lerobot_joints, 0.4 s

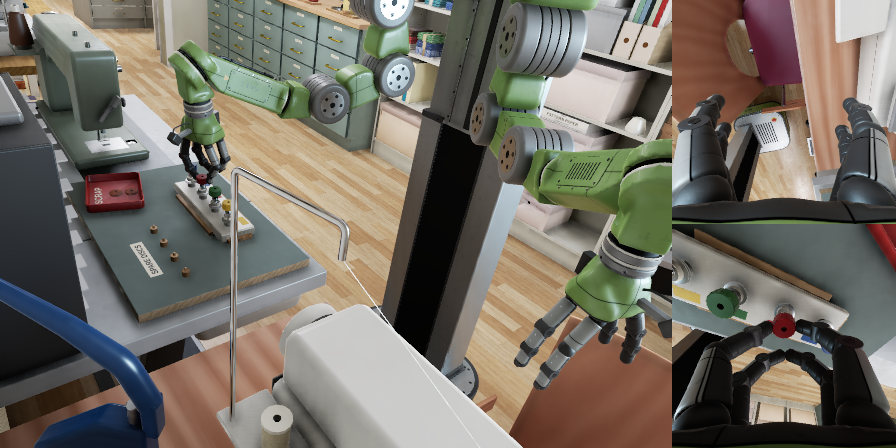R joints 12 -16 73 54 102 163 159, 450 -298 99, -13 -5 -99, 39 -92 0, 23, tips 18 -19 146, 18 20 147, -18 8 142, -18 -6 142. L joints 53 -17 95 37 114 155 -135, 333 526 181, 0 0 -100, 96 -28 0, 126, tips 18 74 147, 18 -74 147, -18 -74 147, -18 74 147. Torso joints 668. Base. Camera 904 659 625, -58 -63 -52, -78 61 12
{"right_j1.pos": 12.5, "right_j2.pos": -16.4, "right_j3.pos": 73.5, "right_j4.pos": 54.2, "right_j5.pos": 101.6, "right_j6.pos": 163.0, "right_j7.pos": 158.9, "right_grip.pos": 18, "right_thumb_x.pos": 17.8, "right_thumb_y.pos": -18.9, "right_thumb_z.pos": 146.4, "right_index_x.pos": 18.4, "right_index_y.pos": 19.7, "right_index_z.pos": 146.9, "right_middle_x.pos": -18.4, "right_middle_y.pos": 7.9, "right_middle_z.pos": 142.5, "right_ring_x.pos": -18.4, "right_ring_y.pos": -5.8, "right_ring_z.pos": 142.1, "left_j1.pos": 52.7, "left_j2.pos": -17.3, "left_j3.pos": 95.5, "left_j4.pos": 37.3, "left_j5.pos": 114.1, "left_j6.pos": 154.9, "left_j7.pos": -134.6, "left_grip.pos": 100, "left_thumb_x.pos": 18.4, "left_thumb_y.pos": 74.0, "left_thumb_z.pos": 146.6, "left_index_x.pos": 18.4, "left_index_y.pos": -74.1, "left_index_z.pos": 146.5, "left_middle_x.pos": -18.4, "left_middle_y.pos": -74.1, "left_middle_z.pos": 146.5, "left_ring_x.pos": -18.4, "left_ring_y.pos": 74.1, "left_ring_z.pos": 146.5, "t1.pos": 668.0, "forward.pos": 0.0, "left.pos": 0.0, "turn_left.pos": 0.0}

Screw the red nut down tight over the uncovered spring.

{"right_j1.pos": 11.5, "right_j2.pos": -19.6, "right_j3.pos": 75.8, "right_j4.pos": 55.7, "right_j5.pos": 109.2, "right_j6.pos": 150.8, "right_j7.pos": 130.8, "right_grip.pos": 24, "right_thumb_x.pos": 17.9, "right_thumb_y.pos": -22.0, "right_thumb_z.pos": 146.4, "right_index_x.pos": 18.4, "right_index_y.pos": 23.4, "right_index_z.pos": 147.0, "right_middle_x.pos": -18.4, "right_middle_y.pos": 10.8, "right_middle_z.pos": 142.5, "right_ring_x.pos": -18.4, "right_ring_y.pos": -8.7, "right_ring_z.pos": 142.2, "left_j1.pos": 52.7, "left_j2.pos": -17.3, "left_j3.pos": 95.5, "left_j4.pos": 37.3, "left_j5.pos": 114.1, "left_j6.pos": 154.9, "left_j7.pos": -134.6, "left_grip.pos": 100, "left_thumb_x.pos": 18.4, "left_thumb_y.pos": 74.0, "left_thumb_z.pos": 146.6, "left_index_x.pos": 18.4, "left_index_y.pos": -74.1, "left_index_z.pos": 146.5, "left_middle_x.pos": -18.4, "left_middle_y.pos": -74.1, "left_middle_z.pos": 146.5, "left_ring_x.pos": -18.4, "left_ring_y.pos": 74.1, "left_ring_z.pos": 146.5, "t1.pos": 668.0, "forward.pos": 0.2, "left.pos": 0.0, "turn_left.pos": 0.0}
